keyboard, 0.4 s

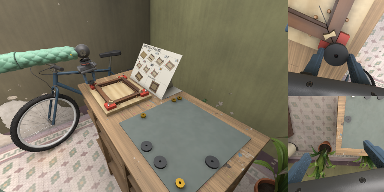R 318 36 248, 0 100 0, -77 0 64, 110. L -396 440 897, 1 100 0, -71 0 -71, 49. Base. Camera 519, -1 54 84, 100 3 0

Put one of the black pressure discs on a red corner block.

L> d1 f9 s1 x10
